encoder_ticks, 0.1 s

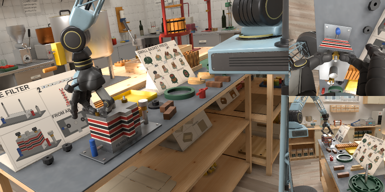R joints -58 42 -20 107 15 38 33, 531 408 152, 0 -10 -99, 100 -4 0, 17, tips 0 -24 157, 30 95 176, 0 16 160, -30 102 174. Torso joints 660. Base. Camera -110 1036 472, 54 -79 -30, -84 -52 -13
1386,2528,1820,3263,2216,2479,2420,17,0,-24,157,30,95,176,0,16,160,-30,102,174,660,0,0,2048

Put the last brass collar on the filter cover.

1385,2528,1820,3263,2215,2480,2421,3,0,-24,157,30,95,176,0,13,159,-30,104,173,660,0,0,2048
